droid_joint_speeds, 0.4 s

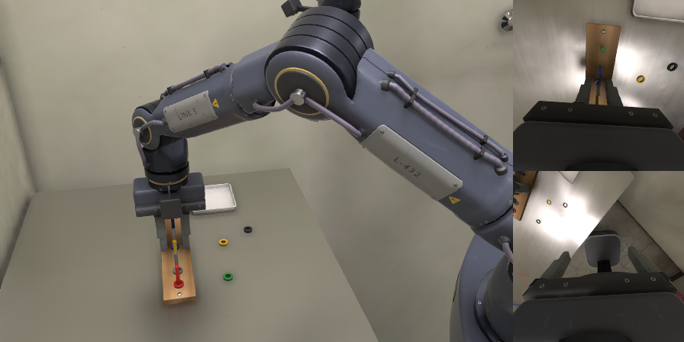R joints -44 35 -10 78 -11 79 38, 445 20 1089, 0 0 -100, 0 -100 0, 110. L joints 5 54 1 65 -24 62 -38, 606 257 875, 0 0 -100, -71 -71 0, 26. Torso joints 516. Camera 106 750 1411, 48 -72 -50, -83 -56 0

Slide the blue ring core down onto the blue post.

[0.00, 0.00, 0.00, 0.00, 0.00, 0.00, 0.00, 0.00, 0.00, -0.01, 0.00, 0.00, 0.00, 0.01, 0.00, 0.92, 0.000]
